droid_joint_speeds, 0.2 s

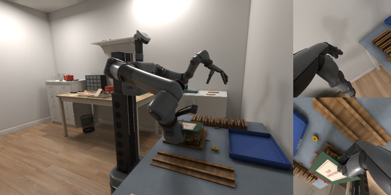R joints 60 87 -77 61 147 -89 66, 507 -471 96, -3 98 -18, 4 -18 -98, 0, tips 16 40 123, 24 53 125, 6 53 124, -13 42 57. L joints 52 50 -30 117 47 -99 54, 598 154 233, 0 0 -100, -100 0 0, 96, tips 17 13 122, 29 -106 123, 6 -107 125, -18 -107 121. Torso joints 577. Base. Camera 655 -1051 348, -46 87 -19, 89 46 -3

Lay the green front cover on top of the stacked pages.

[0.00, 0.01, 0.00, 0.03, 0.00, 0.01, 0.02, 1.00, 0.000, 0.000, 0.000, 0.000, 0.000, 0.000, 0.000, 0.000, 0.000, 0.000, 0.000, 0.000, 0.00, 0.00, 0.00, 0.00, 0.00, 0.00, 0.00, 0.00, 0.000, 0.000, 0.000, 0.000, 0.000, 0.000, 0.000, 0.000, 0.000, 0.000, 0.000, 0.000, 0.000, 0.000, 0.000, 0.00]
